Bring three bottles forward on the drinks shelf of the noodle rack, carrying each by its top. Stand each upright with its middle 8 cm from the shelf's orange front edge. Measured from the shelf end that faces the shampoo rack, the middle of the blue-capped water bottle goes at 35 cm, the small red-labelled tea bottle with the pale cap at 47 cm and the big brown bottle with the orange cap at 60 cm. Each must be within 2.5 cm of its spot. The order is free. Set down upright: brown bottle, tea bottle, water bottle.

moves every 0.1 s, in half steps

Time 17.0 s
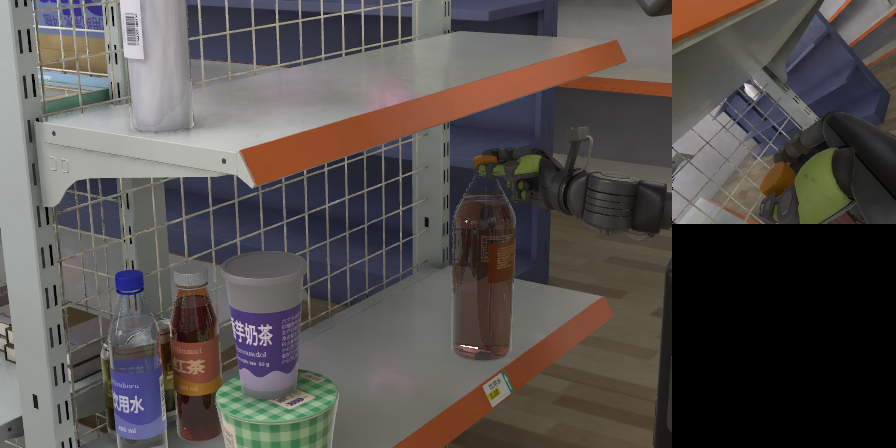C517 R553594637405501532532500595031t515523613i525572614m505569614r488548555l474546550e657604568

Rt501494499i500508500m500509500r500499503l500499503
R500500500t502488499i500513499m501515500l500499502
Rt502485499i501513499m501516500r500499506l500499505
Rt501492500r500500504l500499503
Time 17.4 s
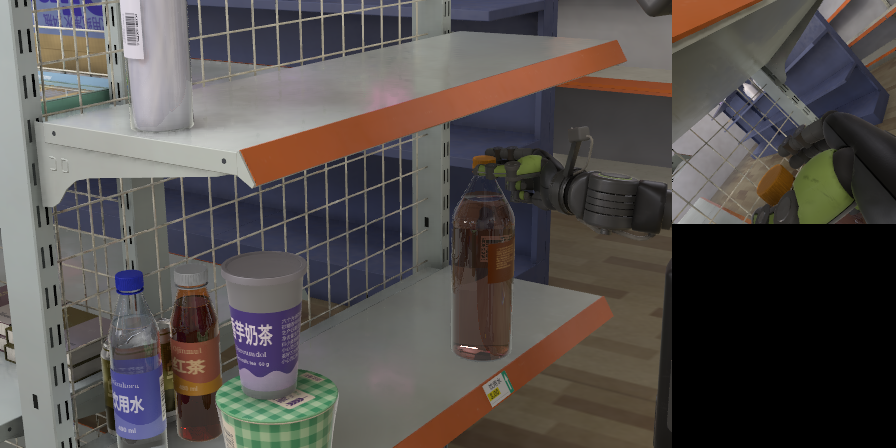C517 R553594638405501532532500595058t517511613i525585613m506585614r488547560l474545554e657604568

Rt500498501r500500503
Rr500500503l500499503
Rl500500503
Rt500501500
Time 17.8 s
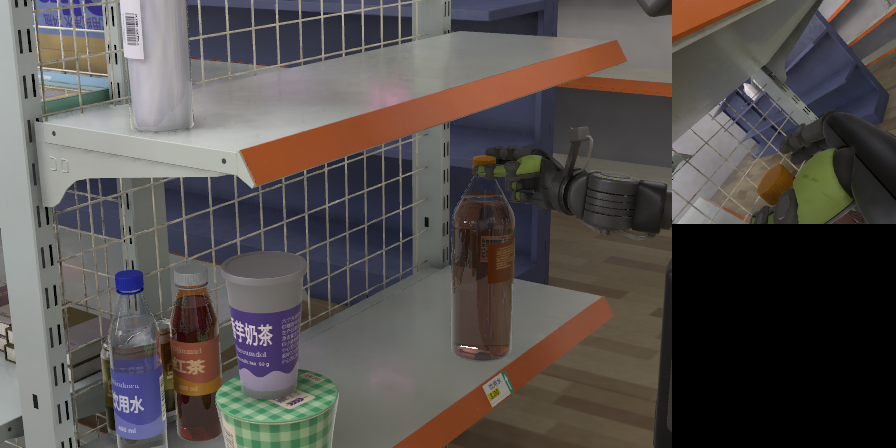C517 R553595637405501532532500595060t517511614i526587613m506588614r488547563l474544558e657604568

hold
hold
R505498495i500501500
R514496494t500498500i500503500m500503501
R529496487
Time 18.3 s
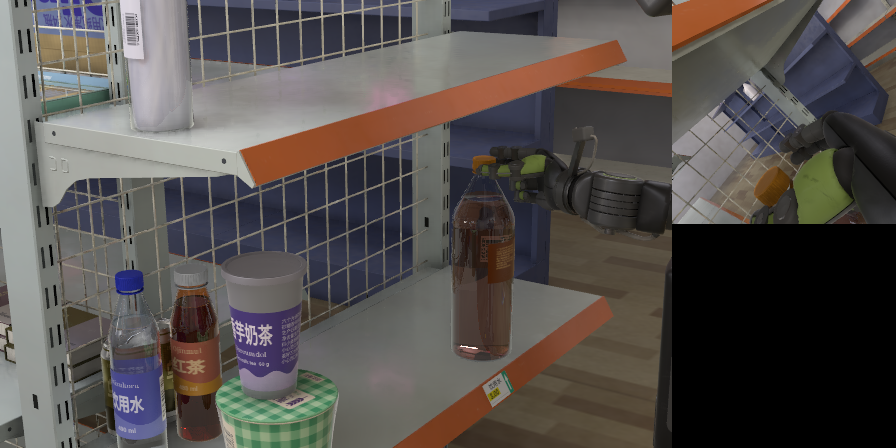C517 R555594637405501532532500595063t517511613i526590613m506590614r488547563l474544558e658605567

R537496479t500497500i500502499m500503500
R541494466501496498500
R536492452499490496500t500497500i500502500m500502500
R518494437498484491500
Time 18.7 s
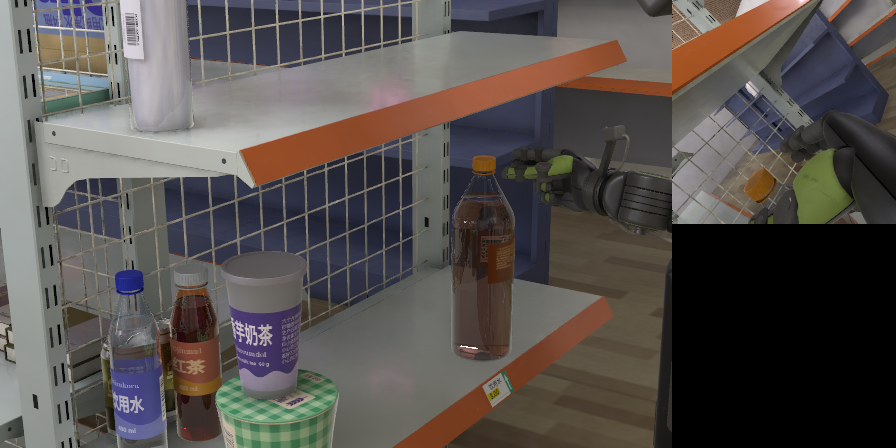C517 R563593629404504528528500596067t517508613i526590613m507592614r488547563l474544558e665607558

R494498426497480489500
R465502424497478487500i500502500
R441508429497476487500
R418512444499476487500
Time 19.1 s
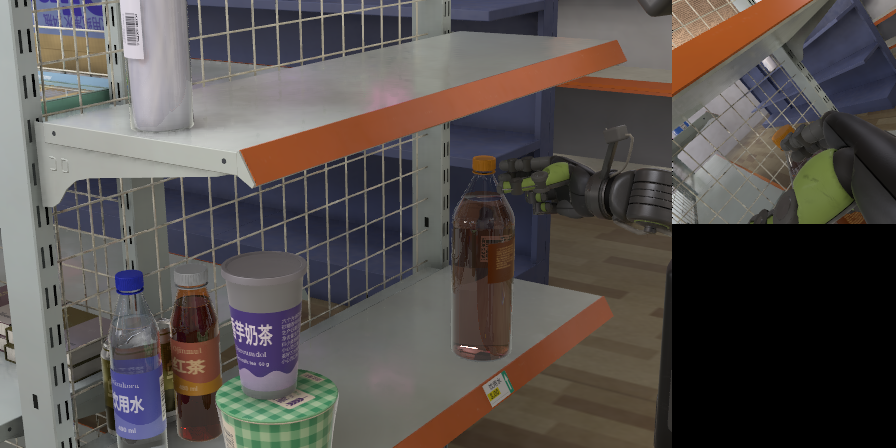C517 R555595614402513513513500599069t517507613i526591612m507593615r488547563l474544558e668605555

R406516457499478487500
R399518461500478485500
R398518463499478487500
R398518463499480487500
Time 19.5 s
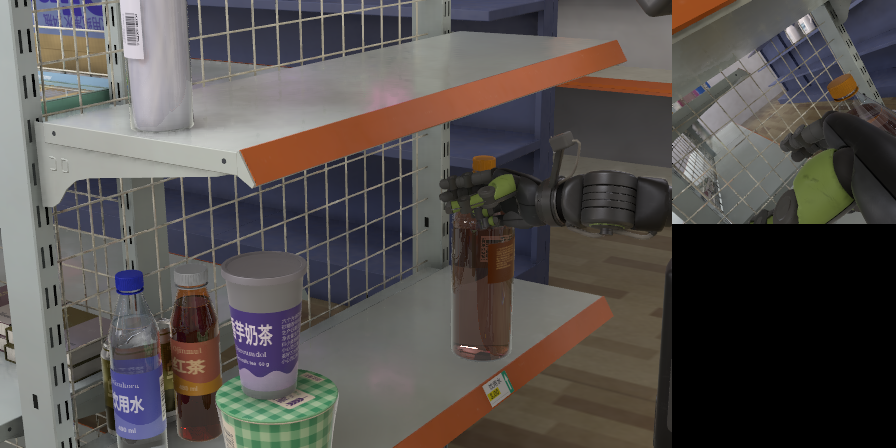C517 R534599606402521497497500600069t516507613i526591612m507593615r488547563l474544558e657601569

R396518464499480487500
R398518465501480488500
R398518463503478488500
R398518463504478487500e410488539
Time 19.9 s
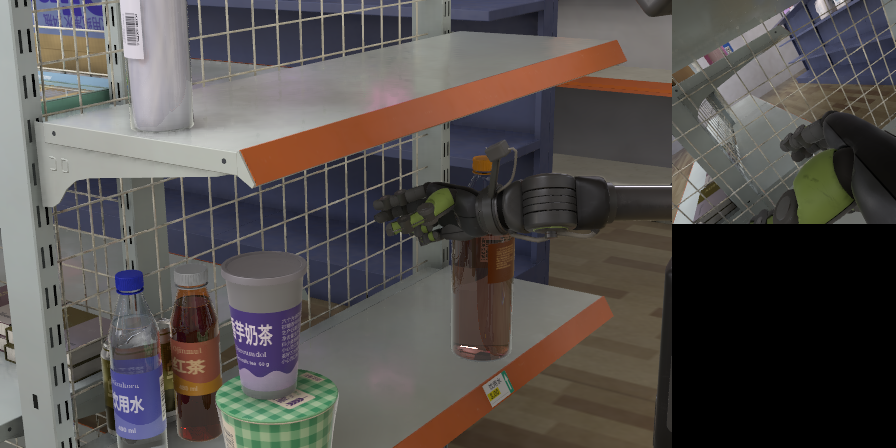C517 R513603598406530483482500598069t516507613i526591612m507593615r488547563l474544558e640597580

R400516465504480487500e410492531
R400516465503480488500
R400516465503480488500
R402514466504482487500
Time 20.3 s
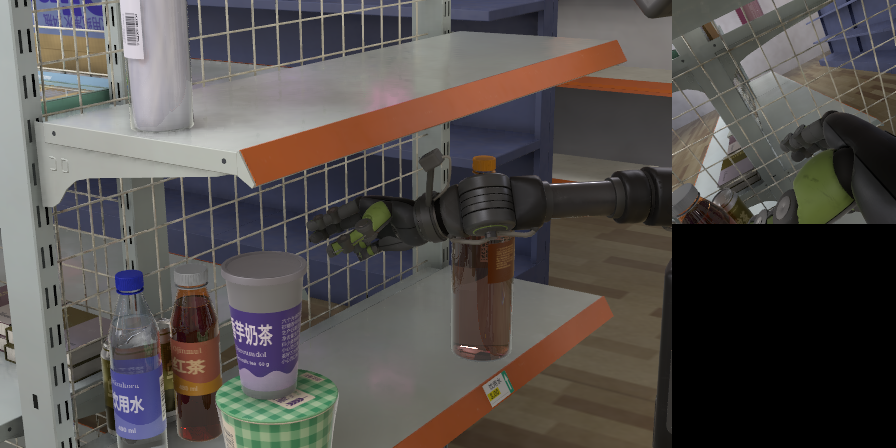C517 R492607591413539470467500595069t517507613i526591612m507593615r488547563l474544558e620594585

R405514467506484487500
R406512465506484487500
R411514469506484487500
R420510473505486489500
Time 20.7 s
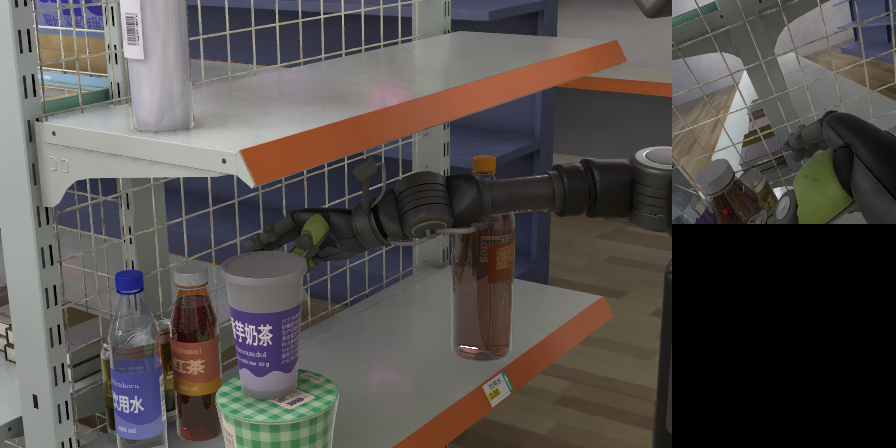C517 R474611584421548461456501590069t517507613i526591612m507593615r488547563l474544558e601590584

R434508477507490491500e431494478
R454504485505494495500
R474502490503496497500
R488498497
